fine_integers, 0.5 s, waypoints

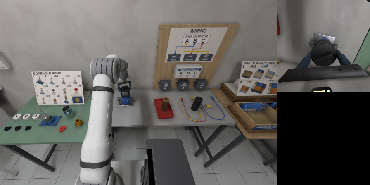R 25 -654 155, 0 0 -100, 96 28 0, 83. Base. Head -91 41. Camera -78 66 749, -2 -75 -66, -100 2 0
2495,-65408,15527,18858,25095,8,8263,0,0,0,-15914,7196

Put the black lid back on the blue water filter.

2501,-65419,15298,29580,10715,65,7264,-19,-6,-5,-15911,7196
